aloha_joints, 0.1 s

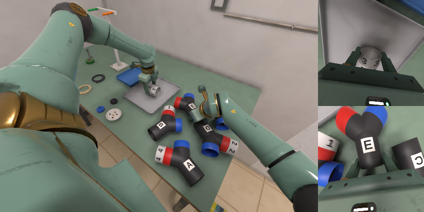R joints 78 -17 -85 51 -139 66 -21, 541 221 30, 28 41 -87, 94 -31 15, 61. L joints -54 122 26 79 130 -57 -56, 511 510 37, 8 1 -100, 97 24 8, 59. Torso joints 273. Camera 147 58 508, 47 50 -73, 73 -69 0
[-0.940, 2.126, 0.451, 1.377, 2.264, -1.002, -0.969, 0.53, 1.363, -0.303, -1.487, 0.886, -2.420, 1.152, -0.368, 0.56, 0.273]

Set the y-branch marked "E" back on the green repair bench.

[-0.943, 2.127, 0.453, 1.374, 2.266, -1.002, -0.971, 0.74, 1.361, -0.307, -1.488, 0.880, -2.425, 1.150, -0.358, 0.78, 0.273]
